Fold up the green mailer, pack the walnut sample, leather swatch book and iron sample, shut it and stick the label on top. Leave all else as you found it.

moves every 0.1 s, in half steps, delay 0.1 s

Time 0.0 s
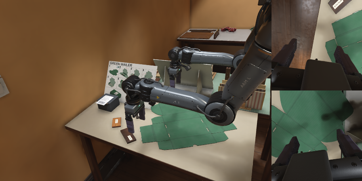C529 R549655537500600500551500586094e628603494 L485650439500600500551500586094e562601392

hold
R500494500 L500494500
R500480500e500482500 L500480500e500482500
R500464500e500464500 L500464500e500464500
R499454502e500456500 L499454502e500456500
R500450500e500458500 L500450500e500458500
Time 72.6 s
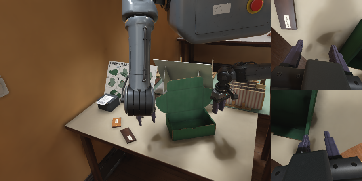C529 R595666474493600503585505552037e657581412 L494670468500600500597500526066e495582385

R524492505503464504503 L401502502501486503505
R523492503502464505500 L415500500499488502500
R526492502502466505500e525492512 L440502499500490500500
R525492504502466505500e531490518 L470502501
R525492504504464504503e529490519 L491500500
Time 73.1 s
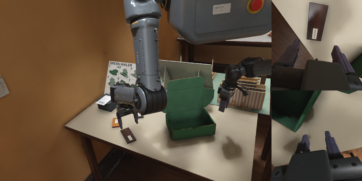C529 R603663475487599502559506580040e664579414 L470671468500600500593499537080e502585393

R524492505504464504500 L498500499499500502500
R525494508502464505500
R524492514502464505500
R521490521502466505500
R512484544503466508500
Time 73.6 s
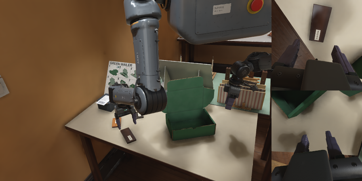C529 R609661477482598500531506595043e671577419 L469671468500600500593500537080e502586393

R501474570503466513500
R489462584504468515500e506504592
R482458585503470517500e519488606
R485464571502476514500e521480597
R490472551501482512500e514482570
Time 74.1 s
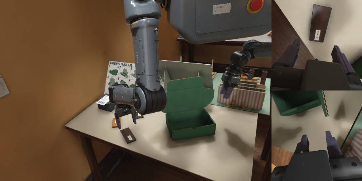C529 R608653495471596496500504600043e674576441 L469671468500600500593500537080e501585393

R494484526e508490538
L500500500
hold
hold
hold
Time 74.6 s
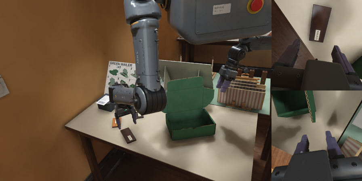C529 R607649502466594494492504600043e676574451 L469671468500600500593500537080e502586393

R500500500500498500500
L498510504
L497530510
L494554517500498500496
L491572522
L490572524500500500494
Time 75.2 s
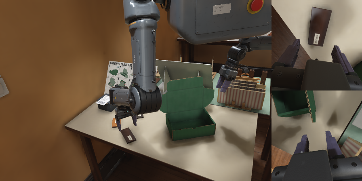C529 R607649502467594493491504599043e676574451 L469677470500600500593500538080e497586395

L493560519500500500500
L496538512
L498516504
hold
hold
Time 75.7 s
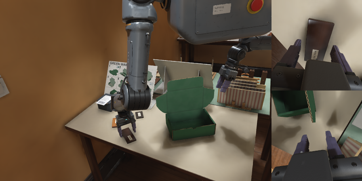C529 R607649502467594494491504600043e676574451 L467691474500600500593500538074e490588403

hold
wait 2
L500516500
L500530500500500500460
L499522502500500500460
L500506500500500500460
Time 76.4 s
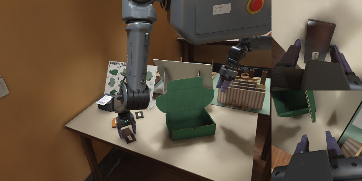C529 R607649502467594494491504600043e676574451 L467694474500600500593500538074e489588404

hold
L500500500500500500460
L500500500500500500460
L500500500500500500490
L500500500500500500490
L500496500500500500490
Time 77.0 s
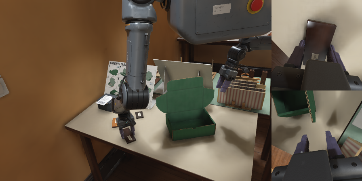C529 R607649502467594494491504600043e676574451 L467695474500600500593500538055e489588405

L500476500
L502450501
L504424500
L510410498500504500500
L526418493500516500500
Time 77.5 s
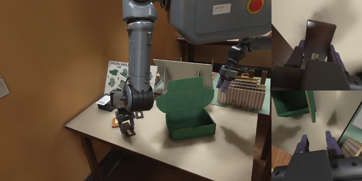C529 R607649502466594493491504600043e676574451 L468679474500600500593500537055e495587398

L544436488500528500500
L556462486498534499500
L563482485498536499500
L563494486500536500500
L560498487500536500500
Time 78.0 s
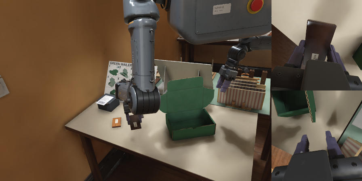C529 R607649502467594493491504600043e676574451 L482669471500600500599500510055e497585391

L560500487500536500500
L561500490501536498500
L562500493501536498500e456492503
L561500495498536499500e456496512
L559500498500534500500e464498518
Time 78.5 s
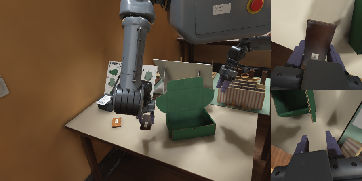C529 R607649502467594493491504600043e676574451 L498669468500600500597500475055e485581388

L561500499500534500500e471502522
L561500499500536500500e475504528
L558500504501536498500e479508534
L557500506499536497500e488510538
L559500507498536499500e496512540
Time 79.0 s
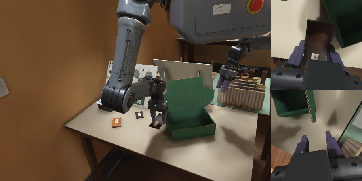C529 R607649502467594494491504600043e676574451 L515669468500600500583500444055e476582395

L560500510500534500500e499514542
L559500512500534500500
L558498513500536500500
L560498514500536500500
L558500513500536500500
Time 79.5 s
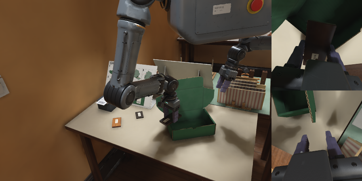C529 R607649502467594494491504600043e676574451 L531669472499600500559500419055e476586407

L559500512498536499500
L559498512498536499500
L558500513501534498500
L558502513501534498500
L556506512500534500500
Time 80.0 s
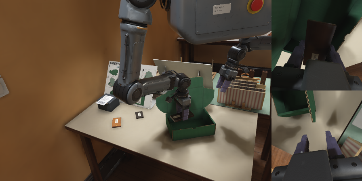C529 R607649502467594494491504600043e676574451 L548670475500600500528500404055e482589420

L547528510500528500500
L532554507500520500500
L514574503500510500500
L504580500
L500568500
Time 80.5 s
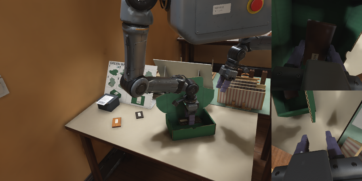C529 R607649502467594494491503600043e676574451 L557683477499600500509500400055e488590434

L500552500
L500534500
L498522499500500500515
hold
L500502500
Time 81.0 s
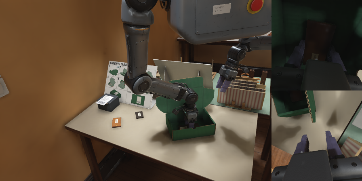C529 R607649502467594494491504600043e676574451 L557694477499600500509500400055e492590439

hold
hold
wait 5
R498502499
hold
hold
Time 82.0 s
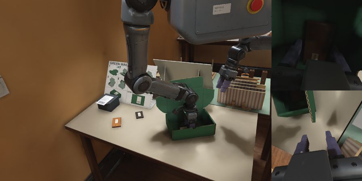C529 R607649502467594494491504600043e676574451 L557694477500600500509500400070e492590440

hold
L500476500
L500446500
L500420500
L496408498500498500500
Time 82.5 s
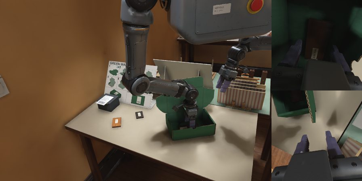C529 R607650502466594494491504600043e676574451 L557686477500600500509500400070e490590437

L476418495500490500500
L450438488500480500500
L429468485500470500500
L417492483499464502503
L413500481499464502500
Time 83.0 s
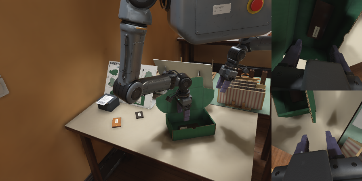C529 R607650502466594493491504600043e676574451 L545669475500600500527500404070e482590422

L413502481500464500500
L413502481500462500500
L415500482500462500500
L417500488500464500500
L414502493500464500500
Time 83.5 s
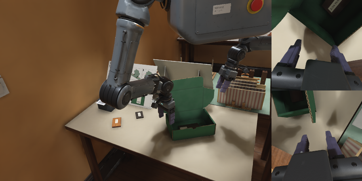C529 R607650502466594493491504600043e676574451 L521670469500600500559500419073e473584405

L414502502500462500500
L412502510499464502503
L413502522499464502500
L412500532500462500504
L412500543500464500500e528516521
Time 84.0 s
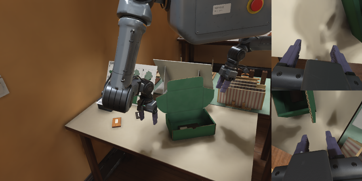C529 R607650502466594494491504600043e676574451 L497670472500600500583500445077e476582395

L410500551499464502500
L410500556499464502500
L412502556500464500500
L411500558502464501500
R500500500 L411500558501464503503
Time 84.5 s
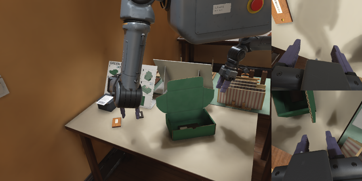C529 R607650502467594494491504600043e676574451 L469670488501600500598499481077e482588410

L411500558499464502500
L414500556500466500500
L428498547500472500500
L445498533499478502500
L471500517
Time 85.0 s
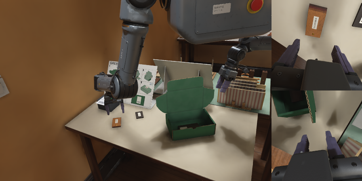C529 R607650502467594494491503600043e676574451 L450670501501600500600499508080e478588425

hold
hold
hold
L501520507
L501544512500504500496
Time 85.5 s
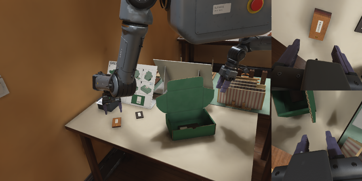C529 R607650502467594494491504600043e676574451 L447671502500600500599500511080e477588428

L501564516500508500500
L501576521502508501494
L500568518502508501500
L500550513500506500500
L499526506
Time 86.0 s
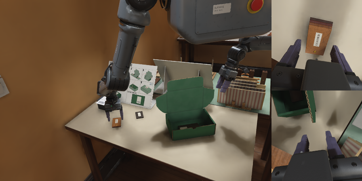C529 R607650502467594494491503600043e676574451 L447689507500600499600500504074e471585437

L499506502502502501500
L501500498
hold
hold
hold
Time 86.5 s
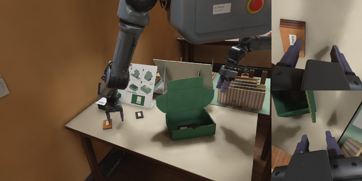C529 R607650502467594494491504600043e676574451 L447691507500600500600500503074e471584440

L485500499500496500500
L468500497500494500500
L451500496500492500500
L444500492500492500500
L450498493500492500500
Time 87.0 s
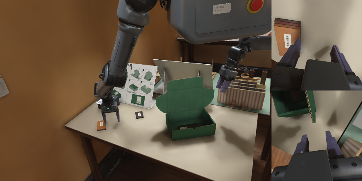C529 R607650502467594494491504600043e676574451 L439691506500600500600500508074e468583442

L462498495500494500500
L480500499
hold
L500500500
hold
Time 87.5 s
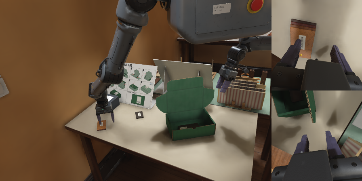C529 R607650502467594494491504600043e676574451 L433691506500600500599500511074e465580445

L496500500
L481500497
L465500498
L456498498
L459498497
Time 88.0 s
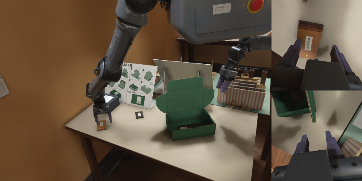C529 R607650502467594494491504600043e676574451 L427691505500600500599500511074e463579448

L475500496
hold
hold
hold
hold
L500518500
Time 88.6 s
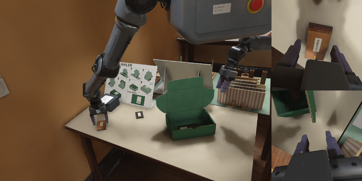C529 R607650502467594494491504600043e676574451 L423691505500600500599500511074e460576452

L500532500500500500460e504478560
L503520504500500500460
L500506500500500500460
hold
L500500500500500500460
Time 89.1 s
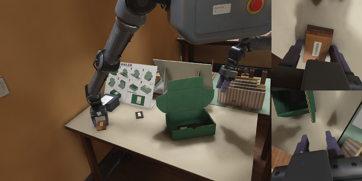C529 R607650502467594494491504600043e676574451 L423695505500600500599500511063e461572460

L500500500500500500490
L500500500500500500490
L500500500500500500490
L497496501
L497476501
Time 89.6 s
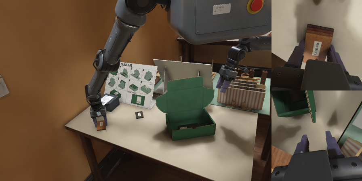C529 R607650502467594494491504600043e676574451 L423695505500600500599500511055e461572460

L500456500
L504434496
L508412497501502498500
L527410487501508498500
L551426474498516499500
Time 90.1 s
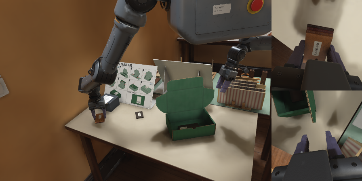C529 R607650502466594493491504600043e676574451 L424678504500600501600500510055e458578442

L575456461498524499500
L588480457498530499500
L592494454498532499500
L594500455501532498500
L594500455501530498500
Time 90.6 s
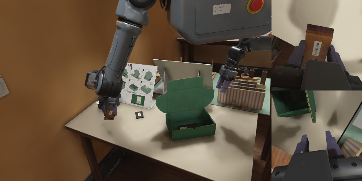C529 R607650502467594493491504599043e676574451 L446669494499600500599501484055e464583422

L592500454498530499500
L593500457500532500500
L593502457500532500500
L592502454498530499500
L591500456501530498500
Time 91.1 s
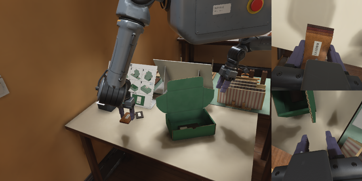C529 R607650502467594493491504599043e676574451 L472669481499600500590501456055e469583407

L593500457501532498500
L593500457500532500500
L596500465500532500500
L599500471500532500500
L600500483500534500500
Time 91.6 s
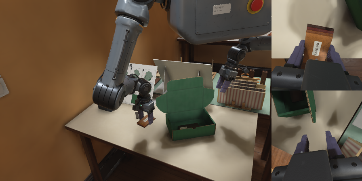C529 R607650502467594493491504600043e676574451 L499669470499600500572500431055e468580398

L601500494501536498500
L600500505501536498500
L599500511498534499500
L601498517498534499500
L604498520500536500500
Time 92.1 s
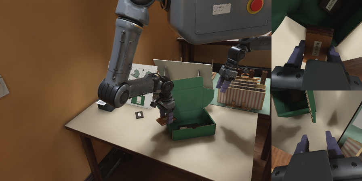C529 R607650502467594494491504600043e676574451 L527669471500600500545500411055e471584408

L601500521500536500500
L598500522501536498500
L590514520501532498500
L574534517500526500500
L545556509498514499500
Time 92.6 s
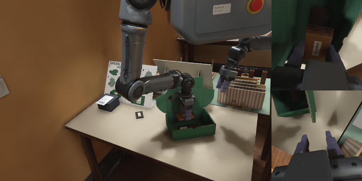C529 R607650502467594494491504600043e676574451 L553672476500600500514500401055e484590426

L514572503
L498570499501500498500
L496556500
L498538499
L500524500500500500515
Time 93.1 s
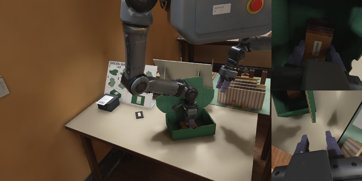C529 R607650502467594494491504600043e676574451 L557689477500600500509500400055e489590438

L500512500
hold
hold
hold
hold
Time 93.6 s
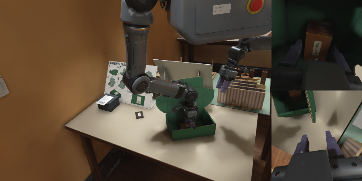C529 R607650502467594494491504600043e676574451 L557691477500600500509500400070e491590439

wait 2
L501476498
L501450498
L501426498
L498412499500498500500
L479426496500486500500
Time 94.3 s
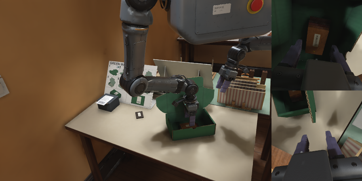C529 R607650502466594493491504600043e676574451 L557678477500600500509500400070e488590435

L462454492499474502500
L452478489499468502500
L449494490500466500500
L449502490500464500500
L450502488500464500500
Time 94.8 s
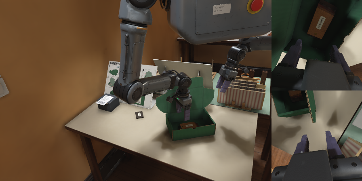C529 R607650502466594493491504600043e676574451 L546669475500600500535500406070e483590421

L453500488500466500500
L450502488500466500500
L449502490500464500500
L449502490499464502503
L452500489500466500500
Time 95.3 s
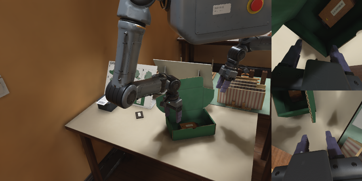C529 R607650502466594493491504600043e676574451 L532670472500600500565500424070e477587410

L452500489500466500500
L451500491502466501500
L451502496502464501500
L448502501500464500500
L451500505500466500500
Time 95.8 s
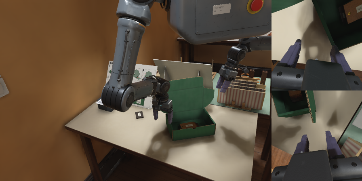C529 R607650502466594493491504600043e676574451 L518670470500600500587500450073e475583399

L450500511500466500500e520500483
L446502522499466502500e528504494
L445502539499466502500e541514507
L448500555500466500500
L453500573500470500500
